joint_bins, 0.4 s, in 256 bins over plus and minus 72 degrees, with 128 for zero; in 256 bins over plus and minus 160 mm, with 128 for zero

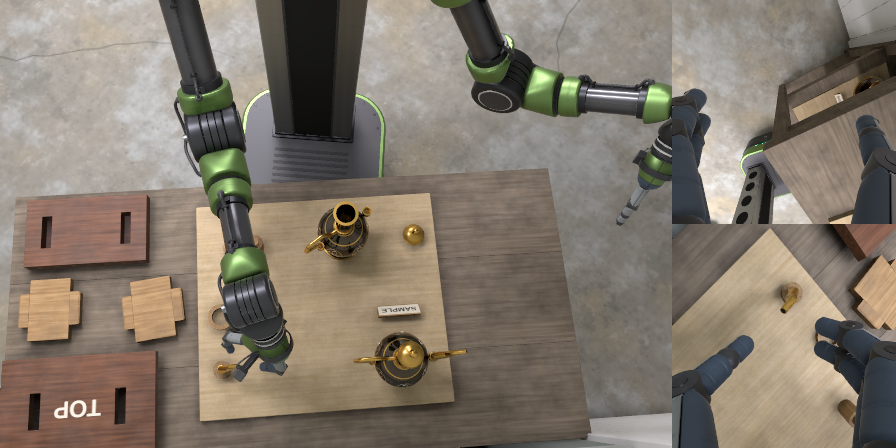R joints -19 33 77 7 -79 132, 696 -52 154, 16 -34 -93, -51 -83 22, 54, tips 0 -36 146, 12 35 146, -12 34 147. L joints 73 23 95 44 -110 98, 305 701 162, 5 12 -99, 91 -42 0, 126, tips 0 75 145, 12 -74 147, -12 -74 147. Torso joints 666. Base. Camera 769 84 1388, -27 1 -96, -7 100 3

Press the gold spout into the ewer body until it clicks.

126 137 108 117 130 130 110 128 128 128 128 128 128 128 128 128 128 128 128 128 128 128 255 128 128 128 128 128 128 128 128 128 128 128 128 128
